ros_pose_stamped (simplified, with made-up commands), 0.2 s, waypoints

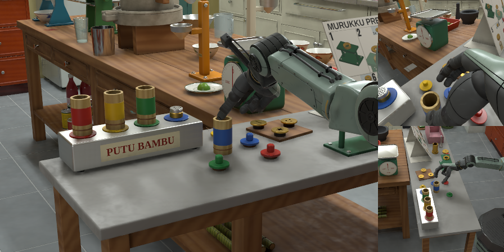R 623 -266 113, 64 6 -77, 10 -100 0, 65, tips 19 14 149, 31 98 150, 8 98 150, -13 48 79. Camera -219 866 520, 62 -72 -30, -76 -65 -2
pose: {position: {x: 0.6231, y: -0.2659, z: 0.1131}, orientation: {x: -0.939, y: -0.045, z: -0.341, w: 0.015}}
gripper: {position: 0.0646}
thumb: {thumb_x: 0.0192, thumb_y: 0.0142, thumb_z: 0.1488}
index: {index_x: 0.0308, index_y: 0.0978, index_z: 0.1500}
middle: {middle_x: 0.0082, middle_y: 0.0980, middle_z: 0.1495}
ring: {ring_x: -0.0134, ring_y: 0.0485, ring_z: 0.0794}

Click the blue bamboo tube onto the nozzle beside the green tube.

pose: {position: {x: 0.6354, y: -0.2641, z: 0.0913}, orientation: {x: -0.939, y: -0.045, z: -0.341, w: 0.016}}
gripper: {position: 0.0550}
thumb: {thumb_x: 0.0192, thumb_y: 0.0191, thumb_z: 0.1488}
index: {index_x: 0.0308, index_y: 0.0925, index_z: 0.1500}
middle: {middle_x: 0.0082, middle_y: 0.0931, middle_z: 0.1495}
ring: {ring_x: -0.0135, ring_y: 0.0488, ring_z: 0.0788}
